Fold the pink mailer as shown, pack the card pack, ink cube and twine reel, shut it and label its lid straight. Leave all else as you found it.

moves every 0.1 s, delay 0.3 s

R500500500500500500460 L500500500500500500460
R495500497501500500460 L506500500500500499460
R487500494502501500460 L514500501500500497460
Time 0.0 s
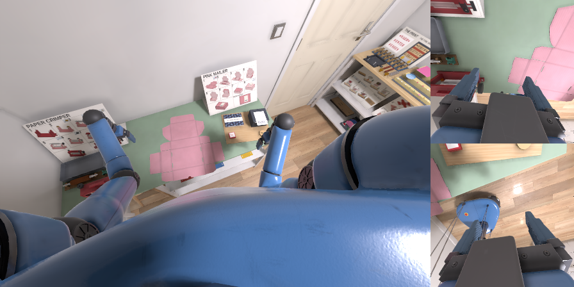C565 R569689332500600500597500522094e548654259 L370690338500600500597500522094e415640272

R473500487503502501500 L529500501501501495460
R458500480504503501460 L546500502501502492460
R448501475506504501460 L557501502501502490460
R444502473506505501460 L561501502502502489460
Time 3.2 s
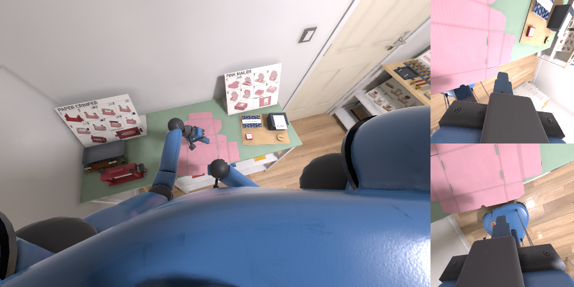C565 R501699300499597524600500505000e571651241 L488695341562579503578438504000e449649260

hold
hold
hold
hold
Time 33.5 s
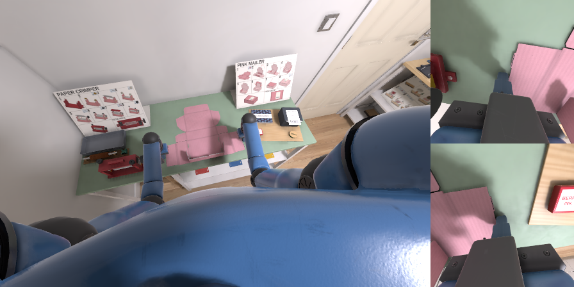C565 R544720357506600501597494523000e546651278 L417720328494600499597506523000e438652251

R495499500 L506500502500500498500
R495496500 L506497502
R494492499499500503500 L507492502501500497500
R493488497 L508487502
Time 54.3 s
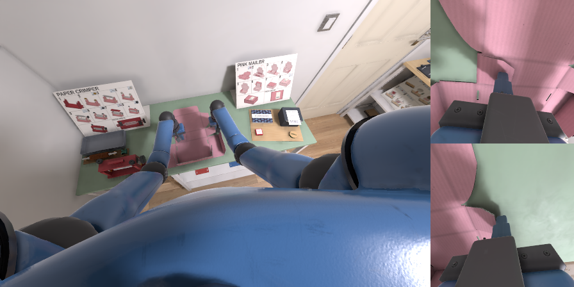C565 R500714373500600500597500524000e529640300 L444717359514599503596485524000e439640280

R489489498 L500512500
R484488497
R481489497
R478492496
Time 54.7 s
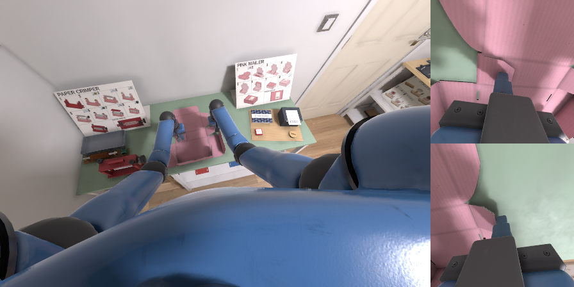C565 R499712374500600501597500524000e528640301 L443718361514599504596486524000e439639282

R477495496
R477498497499500502500
R477502497498500505500
R478505498498500507500
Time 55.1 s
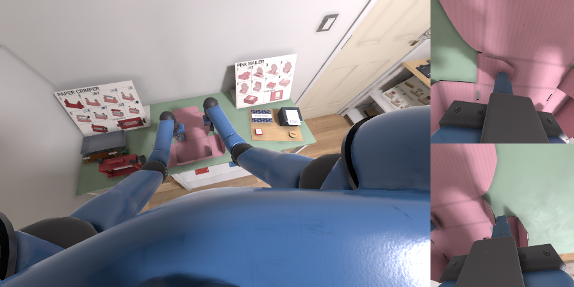C565 R491707372500600500597500524000e526640301 L444717361514599504596486524000e439639282

R481508498498500508500
R482512498497500509500
R484515499497500508500
R487516500498500506500
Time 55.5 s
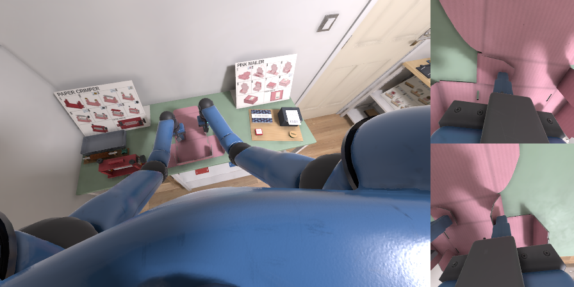C565 R481707369493600499597507524000e523639301 L444717361514599503596486524000e439639282

R489516500
R492515500500500499500
R495513501501500497500
R497510501501500497500
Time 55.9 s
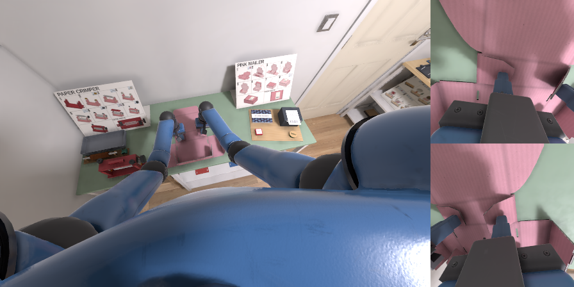C565 R475713368482598496596518523000e522638303 L444717361514599503596486524000e439639282

R498507502500500498500
R499505502 L501511500
R499504502 L501510500
R499505502 L501508500
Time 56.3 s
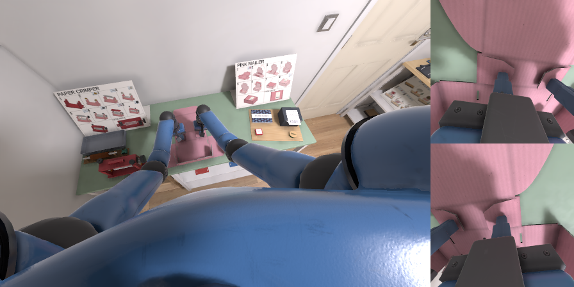C565 R473717367486599497596514524000e520636304 L444717361514599503596486524000e439639282

L501506500
R499498502 L502499501
R498488502 L503489501
R496476501 L503476501
R497468498500500499500 L505469497
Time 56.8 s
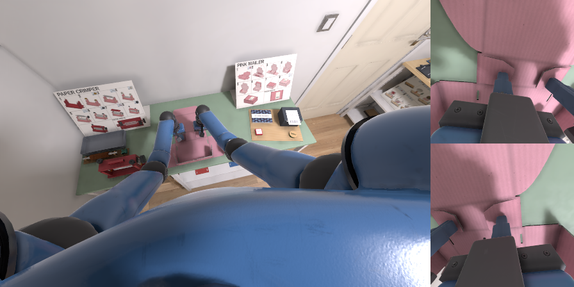C565 R473718367486599496596514524000e519635304 L444717360513599503596486524000e440640282

R502465500498500496500 L511473482502500504500
R509466505496500493530 L517483466504500507540
R520474513494500491500 L521500457506500509540
R527485517494499491500 L521515458506499509540
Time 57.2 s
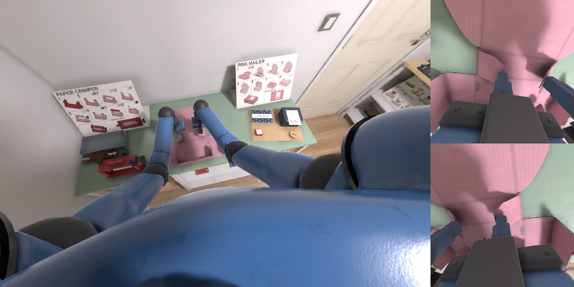C565 R472707366488599496596513524000e520637300 L446707358513599504596487524000e441641277

R523496515495499493500 L514522471504499507540
R514504509497500495500 L506520487502500505538
R506505504499500497500 L502513495
hold
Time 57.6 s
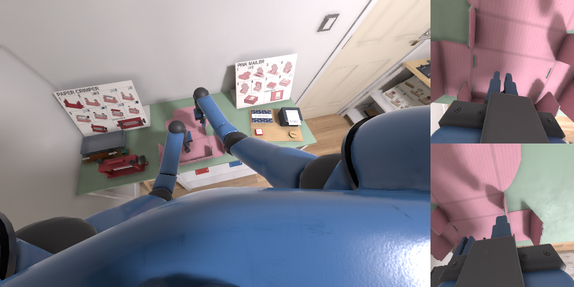C565 R481697372500599488597503524006e519632308 L455709342500599512597497524019e445650257

hold
hold
hold
hold
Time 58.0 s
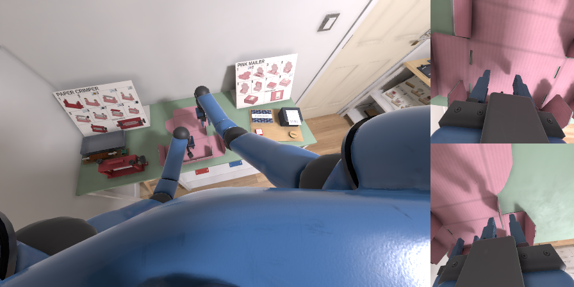C565 R483699373504599486597500524030e518628311 L456713339497599513597500524050e446651252

hold
R499505500 L496504499
R498511499 L493508498
R497518498 L495511498
R496523499 L498511499
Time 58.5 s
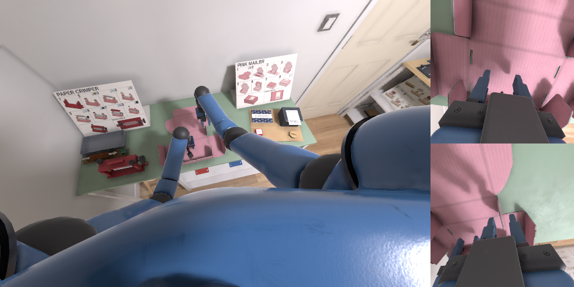C565 R483699374503599487597500524030e518628311 L455713340497599513597500524050e445651253

R496521499 L499509500
R497514499500500500470 L500507500
R499506500 L500504500
L500504499
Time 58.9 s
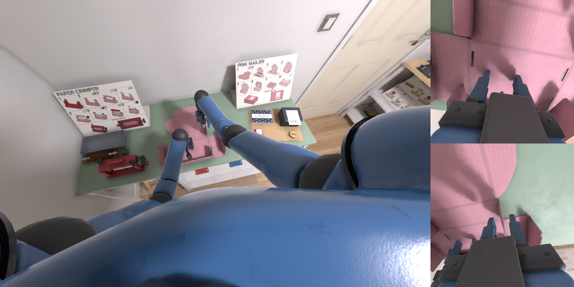C565 R482706373504599486597500524030e516626313 L454717339497599513597500524050e445651252

L500505499
L500507499
L500508499
L500510499
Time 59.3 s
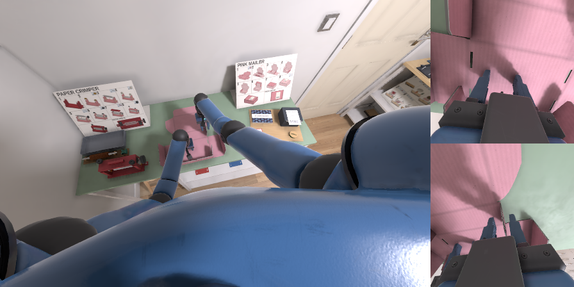C565 R481710373504599486597500524030e515623316 L453719339497599513597500524050e445651253

L500511499
L500512499
R500500499502500501500
R500497496505500501500
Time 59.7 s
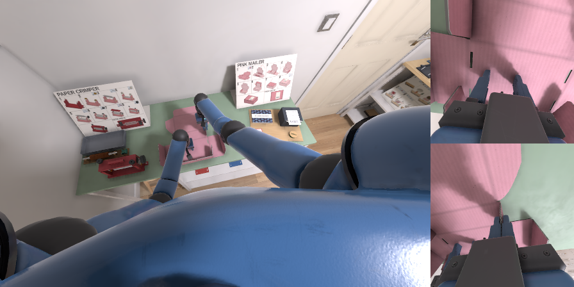C565 R481710373503599487597500524006e515623316 L453719340497599514597500524050e445651254

R501495492508500502500
R502494489511500503500
R503494485513500501500
R502494482514501499500 L500512500501499500500
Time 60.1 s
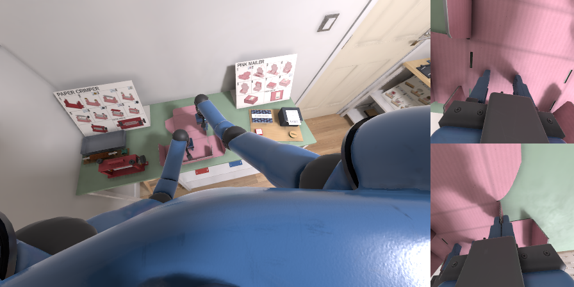C565 R481709373502600491597500524006e517629311 L453719340497599513597500524050e445651254

R501496480515502499500
R501497478516503500500
R501501477515504501500
R500504477514504501500
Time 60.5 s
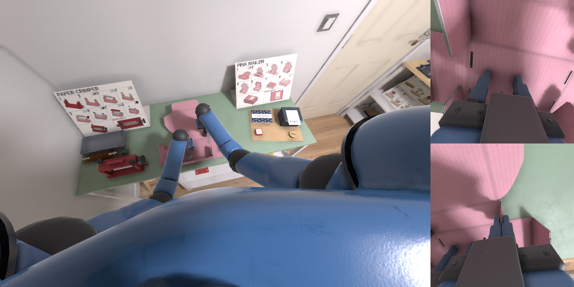C565 R483707368500599514598496522006e524644292 L453719339497599513597500523050e445651254

R500508478514504501500
R500510481514504502500
R501513483512502503500
R501514485510500504500
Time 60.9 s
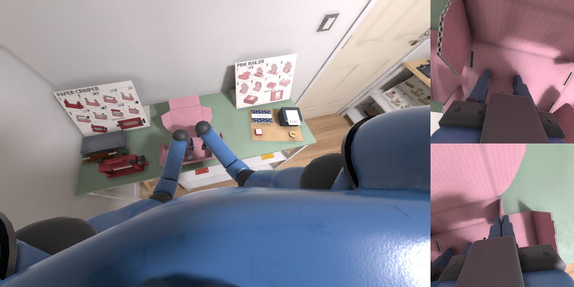C565 R483706360501591541599493512007e533651274 L453719340497599513597500523050e444651254

R500514490509499503500
R499512495507499503500 L498511501
R499511497503499503500 L498509501
R499509499501499502500 L498505500
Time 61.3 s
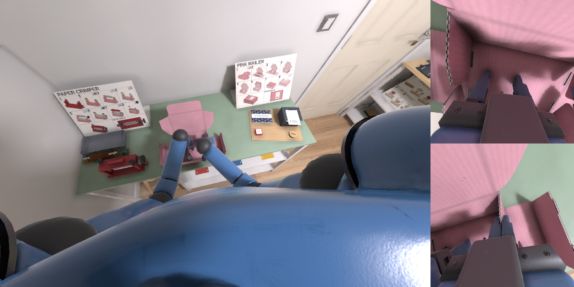C565 R484709353499580560600496506006e541654263 L453719340497599513597500523050e444651255

R499508501 L499496497
L499484494
L497470496503499497500
R501504500499500500500 L492461497506499494500
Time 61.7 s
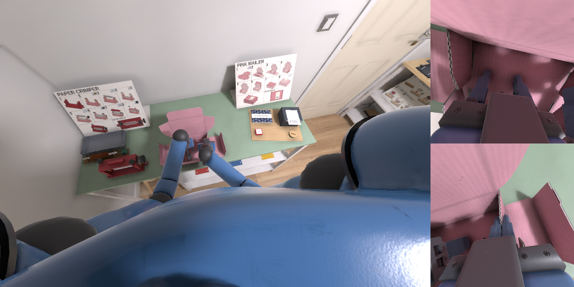C565 R484711351497573568600499506006e544654259 L453719340497599514597500523050e445651254

L482459494508499492500
L472461491509499491540
L461470489509499491540
L454480487509499491540
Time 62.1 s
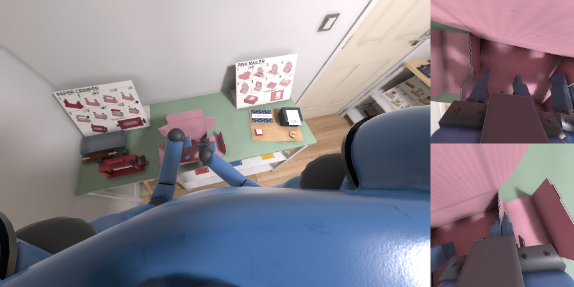C565 R485712350496574568600499507006e545654258 L452707337501598518597494524050e444653247

L452492486509499491540
R501503500 L456502487508499492540
L469510491506499494531
L484512495504499496500
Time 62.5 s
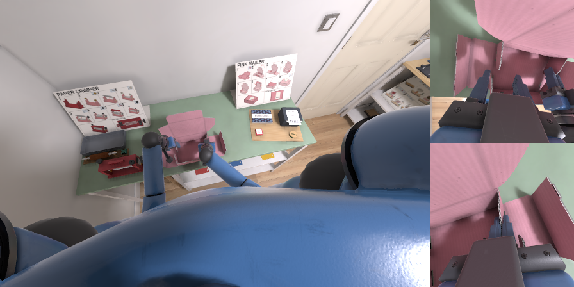C565 R485712351496574568600500507006e545654258 L436693332514594531595478524050e441654236

L494509498
hold
hold
hold
